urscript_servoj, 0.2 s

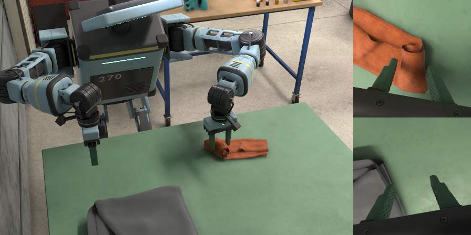R joints 133 33 -89 83 94 -95 -36, 598 -194 163, 9 -1 -100, -99 6 -9, 61. L joints 135 46 -110 99 96 -81 54, 536 268 48, 0 5 -100, 5 -100 -5, 50. Torso joints 351. Base. Camera 1702 -267 1091, -77 24 -59, 30 95 0
servoj([2.3131, 0.5762, -1.5569, 1.4465, 1.6485, -1.6615, -0.6326]) # right
rq_move(114) # right
servoj([2.3475, 0.8024, -1.9181, 1.7260, 1.6729, -1.4107, 0.9409]) # left
rq_move(138) # left
set_torso([0.351])
set_base([0.000, 0.000, 0.0000])

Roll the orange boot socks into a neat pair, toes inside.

servoj([2.3683, 0.7729, -1.9261, 1.7247, 1.6607, -1.4555, 0.9670]) # left
